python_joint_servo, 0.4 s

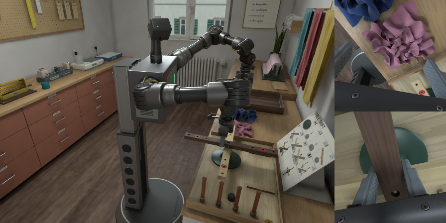R joints 102 12 -111 115 -68 3 20, 435 -91 117, 0 0 -100, 14 99 0, 36. L joints 127 36 -129 94 -72 27 0, 551 349 271, 0 0 -100, 61 -79 0, 110. Torso joints 737. Base. Camera 353 -1089 789, -19 87 -45, 98 22 0
right.servo_j([1.778, 0.204, -1.946, 2.012, -1.188, 0.046, 0.344])
right.gripper.move(0.036)
left.servo_j([2.208, 0.634, -2.255, 1.642, -1.260, 0.477, -0.005])
left.gripper.move(0.110)
torso.move(0.737)
base.move(0.000, 0.000, 0.000)

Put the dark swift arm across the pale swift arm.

right.servo_j([1.772, 0.202, -1.949, 2.010, -1.187, 0.036, 0.344])
right.gripper.move(0.026)
left.servo_j([2.209, 0.635, -2.255, 1.643, -1.260, 0.477, -0.005])
